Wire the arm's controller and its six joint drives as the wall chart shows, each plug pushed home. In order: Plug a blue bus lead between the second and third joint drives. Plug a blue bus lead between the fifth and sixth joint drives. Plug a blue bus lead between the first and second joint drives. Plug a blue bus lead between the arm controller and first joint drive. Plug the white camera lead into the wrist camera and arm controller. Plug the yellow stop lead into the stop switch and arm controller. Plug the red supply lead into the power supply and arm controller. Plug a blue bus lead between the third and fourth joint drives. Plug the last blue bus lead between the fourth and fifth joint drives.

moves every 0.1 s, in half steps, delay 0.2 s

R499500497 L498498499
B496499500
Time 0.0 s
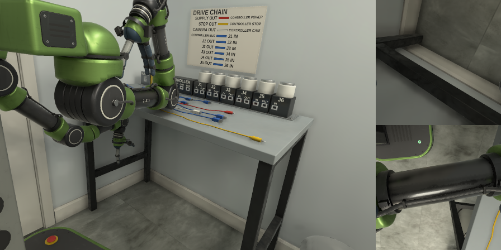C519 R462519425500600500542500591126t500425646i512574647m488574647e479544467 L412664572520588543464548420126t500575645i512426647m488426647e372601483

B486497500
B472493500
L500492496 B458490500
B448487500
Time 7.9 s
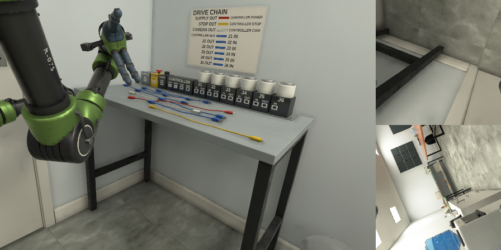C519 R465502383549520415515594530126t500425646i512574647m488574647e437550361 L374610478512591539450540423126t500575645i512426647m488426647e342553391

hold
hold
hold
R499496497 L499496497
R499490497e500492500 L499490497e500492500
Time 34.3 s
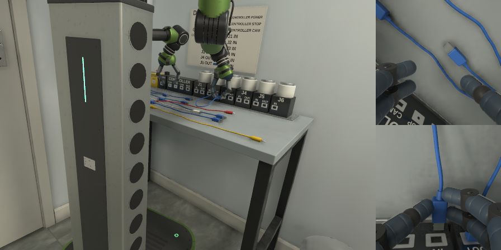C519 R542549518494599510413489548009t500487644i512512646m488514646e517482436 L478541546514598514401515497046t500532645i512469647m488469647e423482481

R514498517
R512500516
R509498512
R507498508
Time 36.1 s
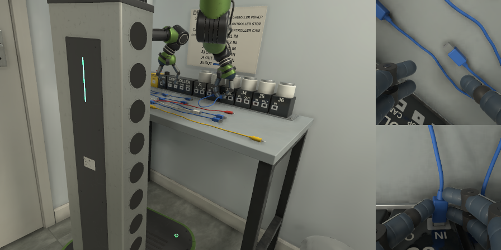C519 R546549523494599509414490550008t500488644i512513646m488514647e518480443 L478541546514598514401515497046t500532645i512469647m488469647e423482481

R516496520
R514496517
R513494518
R511496517
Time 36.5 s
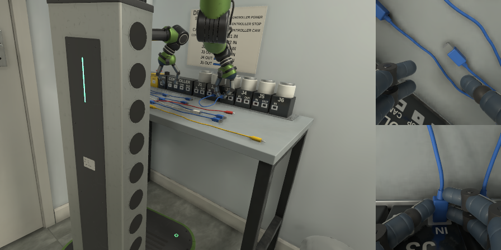C519 R547549524493599508414490550008t500488644i512513646m488515647e519480445 L478541546515598514401515497046t500532645i512469647m488469647e423482481

R508496511
R503496506
R499498502
R496498498
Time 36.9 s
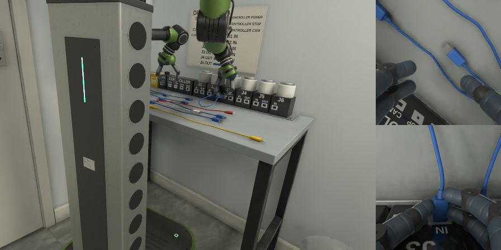C519 R547549524493599508414490550008t500488644i512513646m488515647e519480444 L478541546515598514401515497046t500532645i512469647m488469647e423482481

R496498498
hold
R498498499
hold
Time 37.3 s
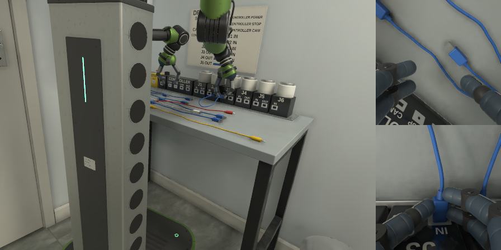C519 R547549524494599509414490550008t500488644i512513646m488514647e518480443 L478541547514598514401515497046t500532645i512469647m488469647e423482481

hold
R497494501 L497500501
R496490500t500505497i500496497m500494497 L495500504501498498500
R493478501t500491500i500508499m500507499 L492500507501494498500
R490466497500502500500t500482501i500517500m500516499 L485498510501492498500
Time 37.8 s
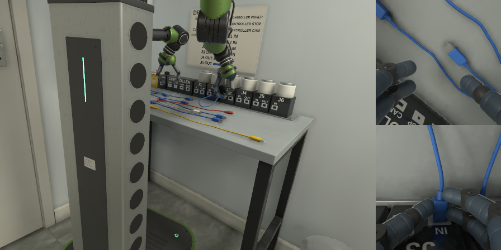C519 R547549524494599509414490550009t500488644i512513646m488514647e518480443 L478541547515598514401515496046t500532645i512469647m488469647e423482481

R487462486501514498500t500481501i500520501m500518500 L475498521503484499500
R479466475501528498500i500514501m500513501 L461500534504478497500
R469476477501544498500t500494501i500506501m500505501 L450502546504470497500
R458482489503554499500 L445502552504464497500
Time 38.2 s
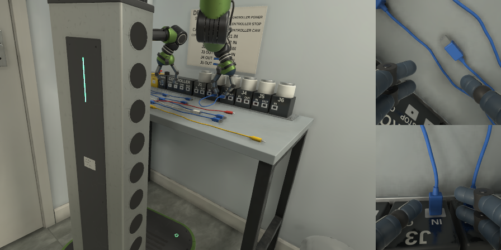C519 R545543522496599510417490556043t500469645i512529646m488530646e518481441 L474541550514598516402516489046t500532645i512469647m488469647e423482482

R450490500512560499500 L447500551504466497500
R447494510522560501500 L453500545504468497500
R445498514528560504500 L456500540504472497500
R444498515528560506500 L457498538504474497500
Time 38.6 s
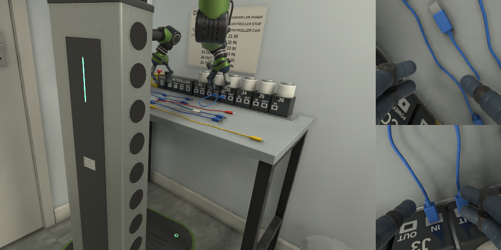C519 R537541522501598517440487579046t500468646i512531647m488531647e517481440 L466541559513597520406519470046t500532645i512469647m488469647e423482484

R446500516527560510500 L456498540504474497500
R445500518524560515500 L457498543504472497500
R444500520517560518500 L456498544504470497500
R441498521514562521500 L456500544503470499500
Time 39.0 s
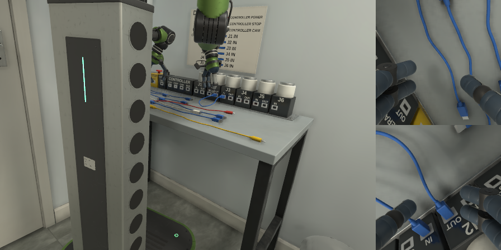C519 R528541525505595532471471591046t500468646i512531647m488531647e515481437 L458541566511596524413521456046t500532645i512469647m488469647e423481486

R440498522507562522500 L454500543501470498500
R440498522501562523500 L454498543502472496500
R440498522497562523500 L452498542502472496500
R442498523490560522500 L454498543502472496500
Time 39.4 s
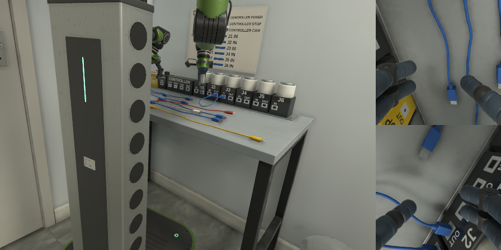C519 R518541529506593535509464593046t500468646i512531647m488531647e515481440 L450541574508596526422522442046t500532645i512469647m488469647e424481491

R442498523484560521500 L458500541501472498500
R447502523478558520500 L461504538498474499500
R454520523466550516500 L465522536490478501500
R463540519459540512500 L470538531482480504500
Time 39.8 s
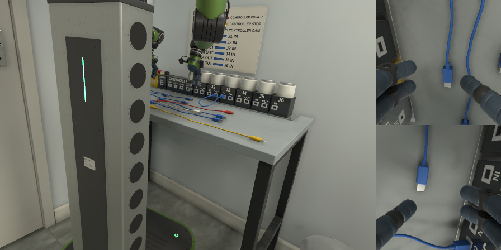C519 R508541533506597525545475586046t500468646i512531647m488531647e514479448 L443542581505596528433524430046t500532645i512469647m488469647e424480496

R477550513459526505500 L481550522476486507500
R490548506465514502500 L492548511476492507500
R497532501479504500500 L499532502481498506500
R500514496490500501500
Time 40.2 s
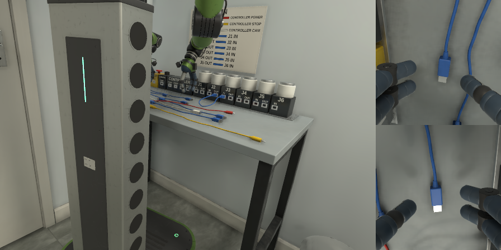C519 R503549536505600502562496579046t500468646i512531647m488531647e514474464 L439549586500599516439513422046t500532645i512469647m488469647e426476508

hold
hold
hold
hold
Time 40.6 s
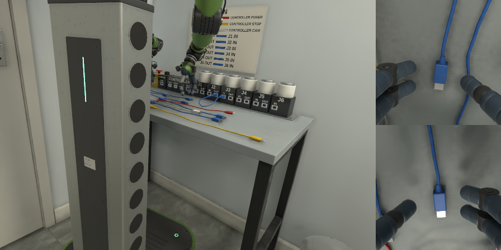C519 R503551535504600497562500579046t500468646i512531647m488531647e514472467 L439551585499599512439509421046t500532645i512469647m488469647e427475511

R502500501
hold
hold
L502496496
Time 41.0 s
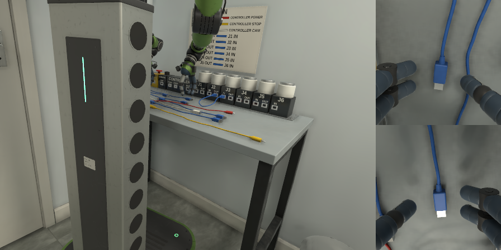C519 R503551536504600497562500579046t500468646i512531647m488531647e514472468 L439551586499599512439509421046t500532645i512469647m488469647e427474512

hold
hold
hold
R504506497t500505500i500495500m500495500 L501506498495500502500t500496500i500504500m500504500
R507514495500502500500t500506500i500494500m500494500 L501514498488502505500t500495500i500505500m500505500
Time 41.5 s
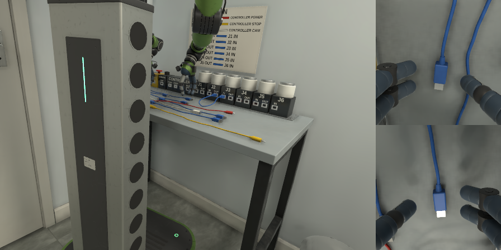C519 R503551536504600497562500579046t500468646i512531647m488531647e514472468 L439551585499599512439509421046t500532645i512469647m488469647e427474512

R507526495t500506500 L501524498486502506500t500495500m500505500
R505532496t500506500i500494500m500494500 L501530498488502505500t500495500i500505500m500505500
R502528496t500506500i500494500m500494500 L499528497t500495500i500505500m500505500
R499520497t500506500i500494500m500494500 L499520497497500501500t500495500i500505500m500505500
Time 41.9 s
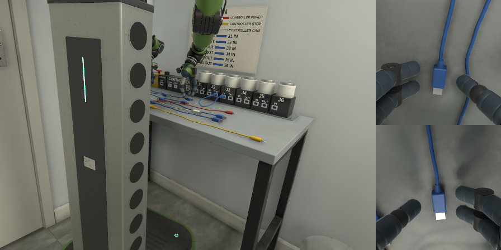C519 R504555535504600497562500578034t500474646i512525647m488525647e514471469 L439555585496600505438502421036t500527645i512474646m488474647e429471517

R499510497t500506500i500494500m500494500 Lt500495500i500505500m500505500
Rt500506500i500494500m500494500 Lt500495500i500505500m500505500
Rt500506500i500494500m500494500 Lt500495500m500505500
Rt500506500i500494500m500494500 Lt500495500i500504500m500505500
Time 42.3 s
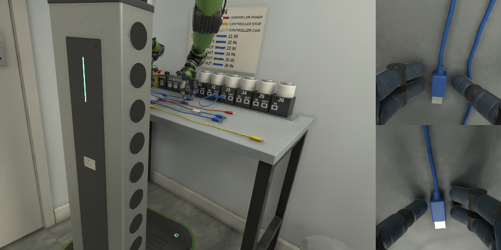C519 R504557535504600497562500578020t500481646i512519647m488518647e514471470 L439557585496600504438500421025t500521645i512479646m488480647e430470520

Rt500506500i500494500m500494500 Lt500495500i500504500m500505500
Rt500501500i500495500m500499500 Lt500495500i500504500m500505500
Rt500503499i500499500m500497499 Lt500495500i500504500m500505500
Rt500508496i500495498m500493497 Lt500499500i500504500m500501500
